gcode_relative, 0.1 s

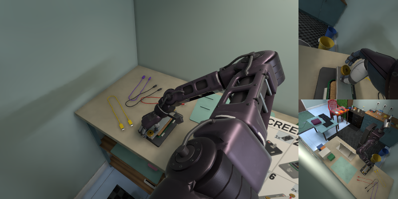R 298 -331 902, 2 3 -100, 53 85 3, 37, tips 12 14 104, 20 63 105, 5 64 105, -8 34 56, -18 33 50. Base. Head -53 44. Camera 99 -67 1431, 43 -57 -70, -80 -60 0

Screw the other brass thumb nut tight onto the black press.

G91 G1 X0.0 Y0.0 Z0.0 A0.0 B0.0 C0.0 S34.0
